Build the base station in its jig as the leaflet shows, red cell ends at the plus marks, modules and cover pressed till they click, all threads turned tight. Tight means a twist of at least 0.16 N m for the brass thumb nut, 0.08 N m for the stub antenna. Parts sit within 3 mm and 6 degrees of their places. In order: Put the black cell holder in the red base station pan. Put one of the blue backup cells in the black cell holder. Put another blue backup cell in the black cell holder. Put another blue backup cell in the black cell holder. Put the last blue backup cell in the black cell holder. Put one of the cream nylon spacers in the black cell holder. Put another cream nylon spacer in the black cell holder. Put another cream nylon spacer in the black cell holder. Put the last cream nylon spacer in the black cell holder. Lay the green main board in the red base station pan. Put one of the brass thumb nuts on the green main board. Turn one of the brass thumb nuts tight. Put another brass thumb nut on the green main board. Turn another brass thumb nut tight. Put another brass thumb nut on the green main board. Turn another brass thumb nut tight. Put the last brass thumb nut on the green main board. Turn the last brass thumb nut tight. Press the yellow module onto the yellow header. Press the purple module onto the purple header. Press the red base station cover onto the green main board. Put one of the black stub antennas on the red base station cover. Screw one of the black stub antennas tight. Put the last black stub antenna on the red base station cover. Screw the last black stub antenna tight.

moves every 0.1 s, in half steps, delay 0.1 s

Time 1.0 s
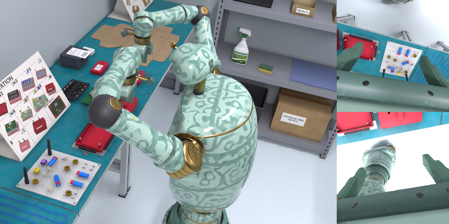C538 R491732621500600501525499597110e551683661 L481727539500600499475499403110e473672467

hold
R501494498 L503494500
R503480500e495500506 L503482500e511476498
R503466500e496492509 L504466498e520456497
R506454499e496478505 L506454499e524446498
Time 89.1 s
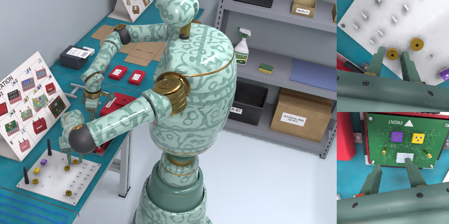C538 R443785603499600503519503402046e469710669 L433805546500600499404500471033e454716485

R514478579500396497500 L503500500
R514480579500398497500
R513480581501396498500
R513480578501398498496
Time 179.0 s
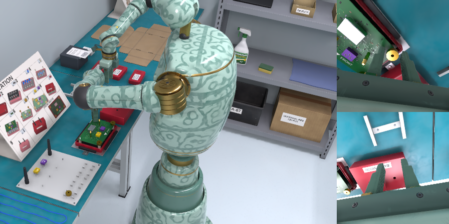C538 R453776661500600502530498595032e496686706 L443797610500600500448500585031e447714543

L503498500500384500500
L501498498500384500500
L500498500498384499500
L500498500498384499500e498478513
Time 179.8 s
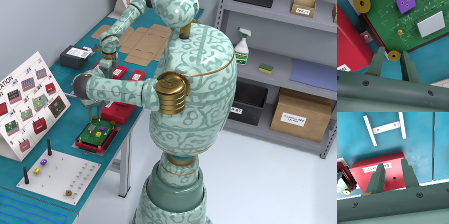C538 R453776661500600502530498595032e496686706 L443797610500600500428500430031e446707546

L502498501498384499500e503476517
L502498501500384500500
L501500498500386500500
L501500498500398500500
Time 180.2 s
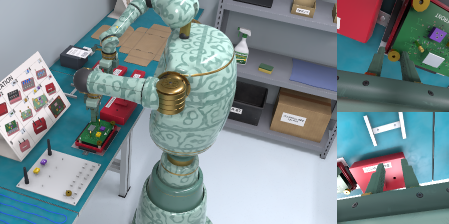C538 R453776661500600502530498595032e496686706 L443797610500600500509500400031e446702549

L500498500499414502500
L502498501500436500500
L501498498500458500500
L501498498500478500500e501492508
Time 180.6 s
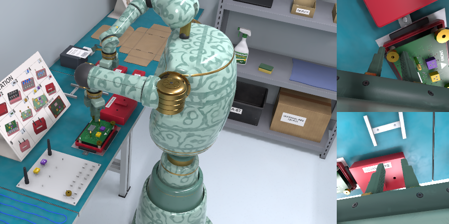C538 R453776661500600502530498595032e496686706 L443797610500600500563500422031e447699551

L501500498500494500480
L502500501500500500500
hold
hold
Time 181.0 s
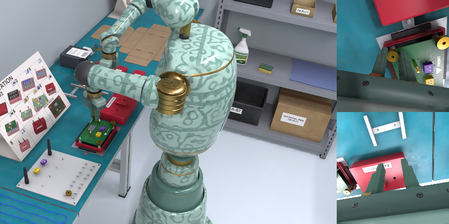C538 R453776661500600502530498595032e496686706 L443797610500600499568500427022e447698552

L500498500500506500500
L500498500500532500500
L500498500500564500500
L500498500500590500500
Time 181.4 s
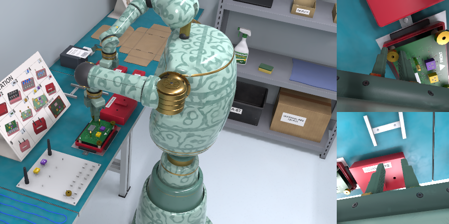C538 R453776661500600502530498595032e496686706 L443797610500600499547500412022e447700551

L500498500500608500500
L500498500501614498500e498518486
L500498500501616498500
L500498500502618501500
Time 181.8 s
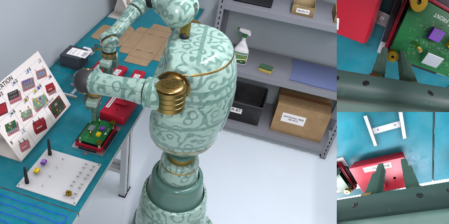C538 R453776661499600502530498595032e496686706 L443797610500600499465499406022e446705548

L500498500502618501500
L500498500501616498500
L500498503501616498500
L500498503503616500500e500514493
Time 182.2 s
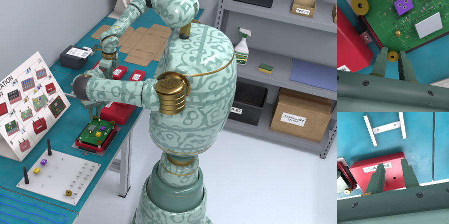C538 R453776661500600502530498595032e496686706 L443797610500600499405500470022e446710545

L500498503503616500500
L502498501500618500500
L502498501500616500500
L503498502501616498500
